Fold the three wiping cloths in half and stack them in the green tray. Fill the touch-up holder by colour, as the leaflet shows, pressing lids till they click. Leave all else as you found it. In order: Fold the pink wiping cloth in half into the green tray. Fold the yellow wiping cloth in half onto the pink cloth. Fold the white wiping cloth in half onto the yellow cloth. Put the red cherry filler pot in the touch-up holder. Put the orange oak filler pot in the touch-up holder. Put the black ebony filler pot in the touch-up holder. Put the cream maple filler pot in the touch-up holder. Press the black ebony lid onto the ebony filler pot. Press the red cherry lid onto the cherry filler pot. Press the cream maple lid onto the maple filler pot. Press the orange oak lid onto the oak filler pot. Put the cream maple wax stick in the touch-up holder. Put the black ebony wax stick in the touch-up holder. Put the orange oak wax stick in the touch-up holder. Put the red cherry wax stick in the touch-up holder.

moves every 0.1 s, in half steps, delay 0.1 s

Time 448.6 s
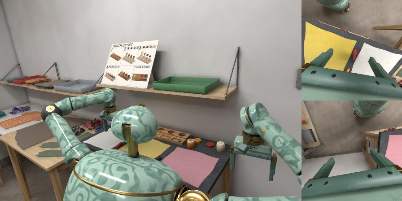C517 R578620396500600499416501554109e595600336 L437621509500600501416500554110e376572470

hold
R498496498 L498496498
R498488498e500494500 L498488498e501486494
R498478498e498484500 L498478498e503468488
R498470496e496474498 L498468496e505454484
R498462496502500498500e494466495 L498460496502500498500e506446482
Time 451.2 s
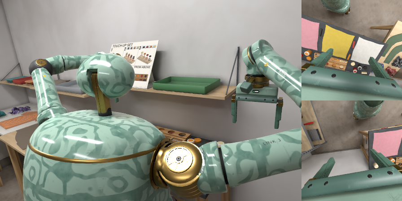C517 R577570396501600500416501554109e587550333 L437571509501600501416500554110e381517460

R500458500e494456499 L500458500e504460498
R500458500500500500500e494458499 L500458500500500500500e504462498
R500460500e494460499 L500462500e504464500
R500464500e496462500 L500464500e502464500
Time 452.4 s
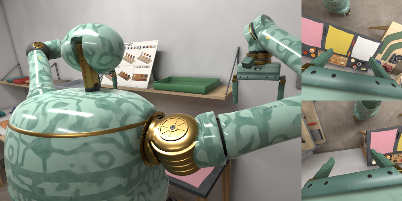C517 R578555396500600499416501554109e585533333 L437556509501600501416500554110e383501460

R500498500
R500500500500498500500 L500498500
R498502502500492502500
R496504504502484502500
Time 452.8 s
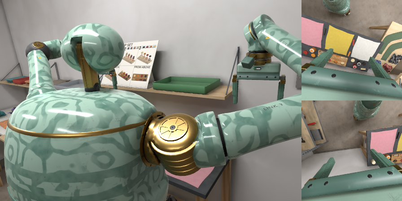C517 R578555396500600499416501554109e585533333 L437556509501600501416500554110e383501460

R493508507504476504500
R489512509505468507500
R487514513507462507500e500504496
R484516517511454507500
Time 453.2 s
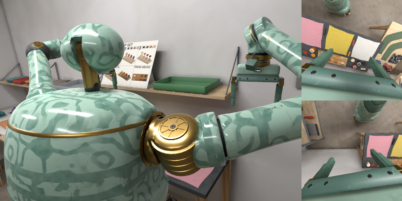C517 R576557398497600501408497539109e586535333 L437556509501600501416500554110e383501460

R478518520513450509500
R472520524517444512500e502514496
R465520529523440514500e502514496
R457516532528438519500e503518494
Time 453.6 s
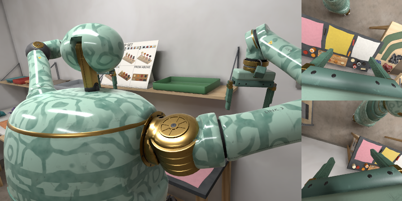C517 R572561402488599507401488502109e586537333 L437556509501600501416500554110e383501460

R446512537534438521500e503518494
R440508541540438522500e503520494
R432498542548438524500e501518490
R428488544556442527500e501520488
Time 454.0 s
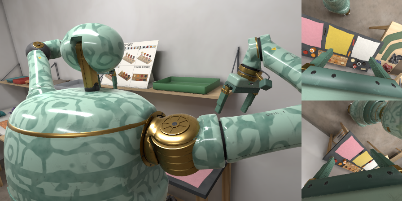C517 R561564410468593520413480454109e587540332 L437556509501600501416500554110e383501460

R426476546564450530500e501522488
R428462546567458532500e501522488
R435448549571468534500e501522490
R447436550573480535500e499520484
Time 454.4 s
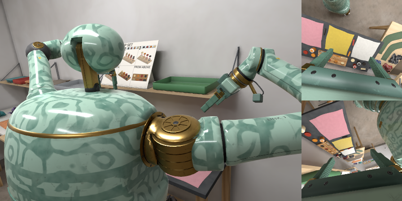C517 R546560420439569538442493419109e587544330 L437556509501600501416500554110e383501460

R465428551573494533500e499522484
R485424551571508532500e499524484
R510428551568522530500e498522480
R537434554560536527500e498522482
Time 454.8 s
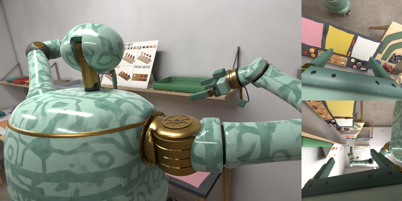C517 R537546431424527559446523419109e587549328 L437556509501600501416500554110e383501460

R562448554548548522500e497520484
R582476549534558519500e497522484
R600500545521564512500e496518482
R609532536505568507500e495518484
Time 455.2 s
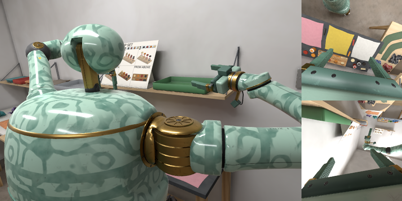C517 R549535442445490583420536452109e587553325 L437556509501600501416500554110e383502460

R612558524490568501500
R608592510472564496500e495514484
R599612495461558491500e495514486
R580634479449548487500e495512486
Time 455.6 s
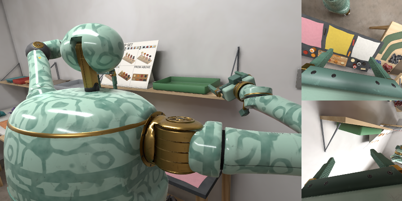C517 R572547448490495599407535492109e586556322 L437556509501600501416500554110e383501460

R564644459439538487500e495508486
R545648442431528486500e495510488
R526650428425516485500e497506488
R510644415423504485500e497504490
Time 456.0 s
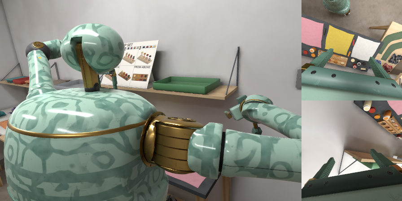C517 R586576441519535592410544502109e585558318 L437556509501600501416500554110e383501460

R494632405425494487500e495508490
R483618400426484491500e495508492
R473600397428478496500e499502494
R469584399434472500500e499504494
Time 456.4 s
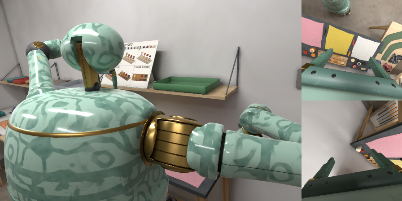C517 R586604422522574563416547474109e584559315 L437556509501600501416500554110e383501460

R466566405442470503500e497508492
R466554411447468505500e498502496
R465540417453468506500e498504496
R468530427461470507500
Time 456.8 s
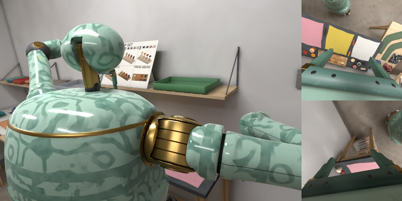C517 R579619402512595530426528439109e583560314 L437556509501600501416500554110e383501460

R471522437467472509500
R479516448473476508500
R484510458479482506500
R487506471484486505500
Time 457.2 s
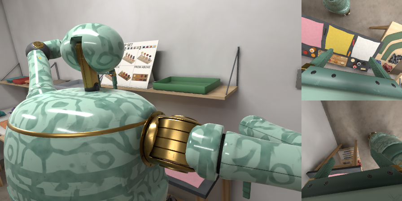C517 R573624388503600508440508421109e582560312 L437556509501600501416500554110e383501460

R492502481490490503500
hold
hold
hold
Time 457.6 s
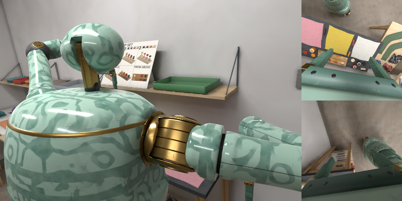C517 R571625384500600500446500416109e582560312 L437556509501600501416500554110e383501460

hold
L496498500500498500500
L488496501500496500500
L480496502500494496500
L470494501501492494500
L460494500501488492500e465504483
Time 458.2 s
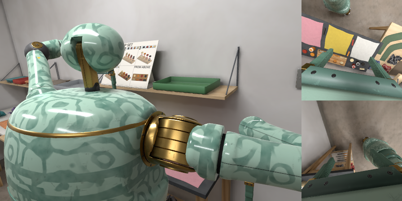C517 R572625384500600500446500416109e582560313 L435555509502600501415501552110e381501459

L452494502501484490500e458504476
L448496499499484486500e450510475
L446500497497482484500e444516473
L444506493498482482500e440522473
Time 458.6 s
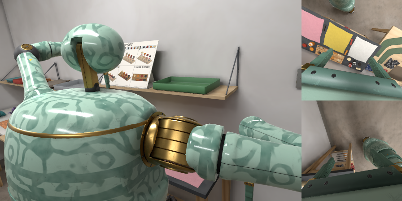C517 R572625384500600500446500416109e582560312 L426554510510600502410508543110e371503455

L445512491496480478500e434532470
L451520488494482475500e434542472
L461528485490482473500e438550474
L474534480489486471500e442560479
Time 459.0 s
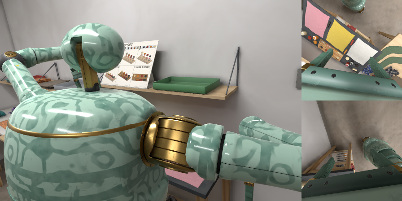C517 R571625384500600500446500416109e582560313 L414557508526597502408524530110e358510449

L490542477489490469500e445572483
L506548478487496467500e454582494
L524556478487502467500e467590507
L546566478487512467500e480602520
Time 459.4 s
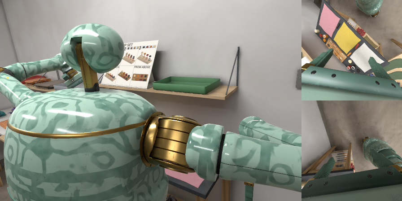C517 R571625384500600500446500416109e582560312 L411565504547588497414547520110e346525445

L572574478491522467500e499614538
L596574476495532469500e521612556
L623570469500544474500e546610568
L642562458506552478500e573594579
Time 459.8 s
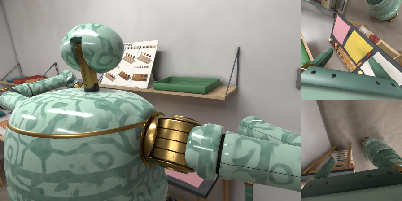C517 R571625384500600500446500416109e582560312 L426580499565574482432567528110e345548453

L657546446512558481500e593568583
L659534432517562485500e607544580
R500500498 L649522423523564490500e618520575
L638514416529564494500e625496567
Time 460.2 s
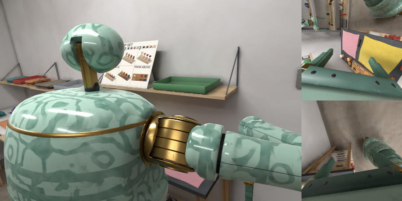C517 R571625384501600500446500416109e582560313 L457591489563567460459572556110e364564470

L622510412534564497500e626476555
L604508415538562501500e625458543
L585510423542560504500e622442531
L566512436543556508500e611432518
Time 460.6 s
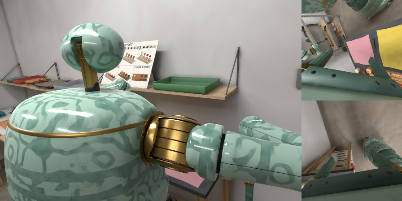C517 R572625384501600500446500416109e582560312 L484594470542577451494556583110e391560482

L549514448543552510500e602428505
L536514461543548510500e593426494
L524512474541542510500e577428487
L517512485539536511500e572430480
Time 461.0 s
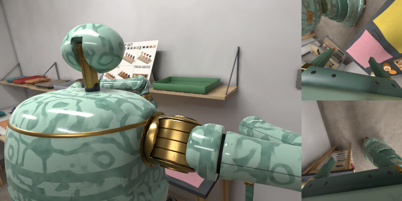C517 R572625384500600500446500416109e582560312 L496597459519592466526528592110e414545484

L510510497535530513500e560438479
L506506505531526511500e550448476
L503504506525520508500e538460479
L501502506519516508500e530464481
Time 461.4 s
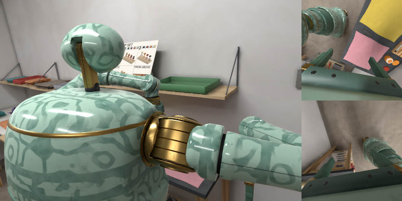C517 R572625384500600500446500416109e582560312 L499600457505599488547508588110e427532480

L499500506516512505500
L500498504510506503500
hold
hold
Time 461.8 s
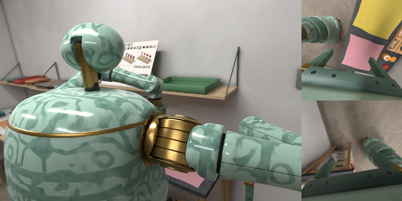C517 R572625384500600500446500416109e582560312 L499600458500600500554500584110e432527477

hold
hold
B503506498
B509518494
B515531489
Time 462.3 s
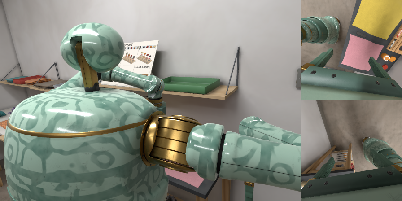C517 R571625384500600500446501416109e582560313 L499600459500600500554500584110e431527477

R495498508498500500500 B520541485
B523549483
B524551482
B523547483
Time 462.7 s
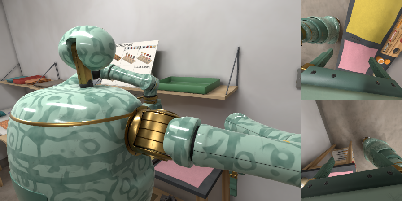C517 R563625395500600500442500418109e570560324 L494600473500600500557500582110e427527494

B520541485
B515531489
B509519493
hold
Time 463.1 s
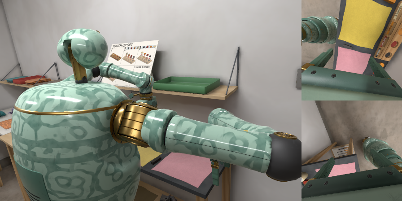C517 R554625407500600500439500421109e559560335 L488600488500600500561500579110e423527511

hold
R500500496
hold
hold
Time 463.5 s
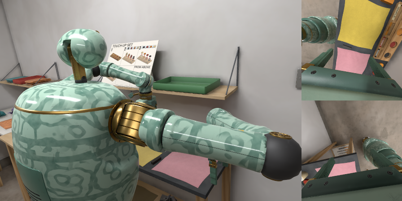C517 R553625407500600500438500421109e558560336 L488600488500600500561500579110e422527513

R497500516500500500497 L508506495500500500497
R495500532500500500490 L519514488500500500490
R491502553 L530528483
R488504569500500500492 L538536481500500500492
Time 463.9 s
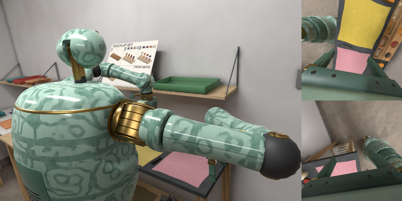C517 R553625411500600500438500421099e559562339 L490602488500600500561500579100e425528512

R487506575 L542542478
R488510573502500500490 L542544478500500498490
R489514573 L540550477
R489516573500500500490 L540554479500500498490
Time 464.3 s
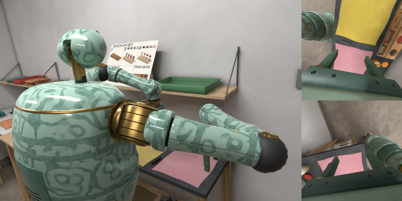C517 R551626424500600499438500421081e562570354 L497609484500600500561500579082e434534509

R490520569 L540558483
R490524563502500500490 L537562485500500500490
R493530558 L533568487
R498534548502500500489 L527568490502500498489
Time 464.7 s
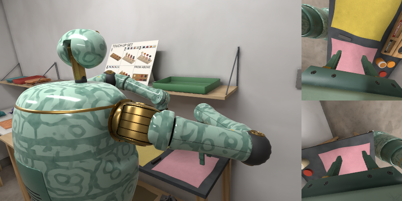C517 R548631441500600499439499421062e562576370 L507623480499600499561501579062e443544504

R501536538 L522570498
R504540528 L516572501
R506552519 L512574503
R507560511 L507570507e507546485
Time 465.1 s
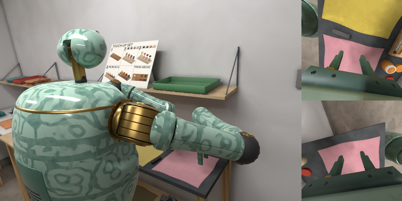C517 R548638449500600500439500421051e560581378 L512636479500600500561500579051e449555499

R505550507 L503554506e507534487
R502534502 L502534504
R500518498 L500516500
L500504500
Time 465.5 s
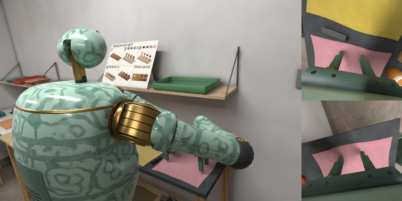C517 R550649452500600500439500421051e557586380 L513650480500600500561500579051e450563496

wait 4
R498498500
hold
hold
hold
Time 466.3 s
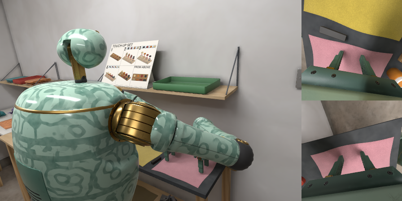C517 R550650452500600500439500421051e557587379 L514650480500600500561500579051e450564496

hold
R500502500 L500502500
R500504500 L500504500
R498504500 L498506498
R498504498 L498506498
R498506498 L500504500
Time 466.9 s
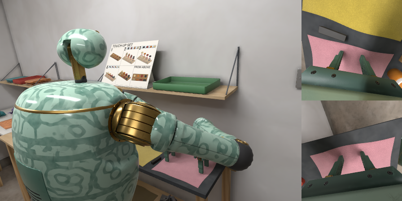C517 R550651452500600500439500421051e557587380 L513651480500600500561500579051e450565496

R500506500 L500504500
R500506500 L500504500500502500497
R500504500 L498506500500500500509
R500506500498500500497 L498506500500500500500
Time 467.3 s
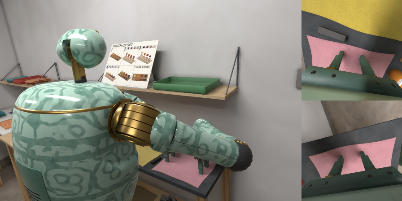C517 R549652452500600500439500421051e557588379 L513652480500600500562500579049e450565495

R500506500498500500496
L500504500
hold
hold
R498506498500500500497 L500504500500500500495
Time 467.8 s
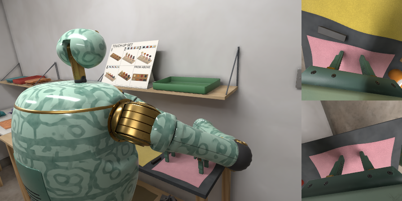C517 R550652452500600500439500421047e557588380 L514652480500600500562500579050e450566495

hold
R500504498
hold
R500506500
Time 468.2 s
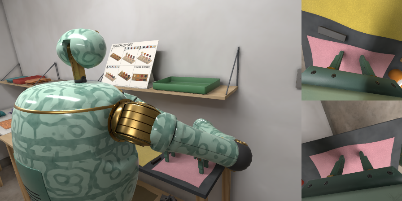C517 R550652452500600500439500421045e557588380 L514652480500600500562500579050e450566495

hold
R500506498500500500494 L500506500500500500494
R500504498
hold
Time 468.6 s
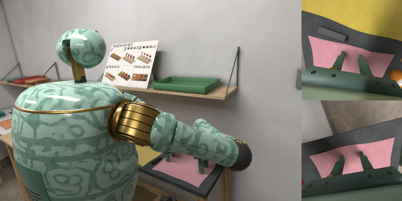C517 R550652452500600500439500421045e557588380 L514652480500600500562500579041e450566495

R500506500 L500504500
R500506500500500500494 L500504500500500500494
hold
hold
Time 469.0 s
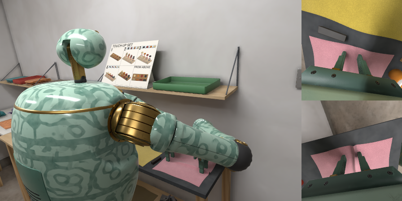C517 R549652452500600500439500421034e557588380 L514652480500600500562500579035e451566495

R500504500
R500504500500502500494 L500506502500500500494
hold
R500506500500500500500
L498504500
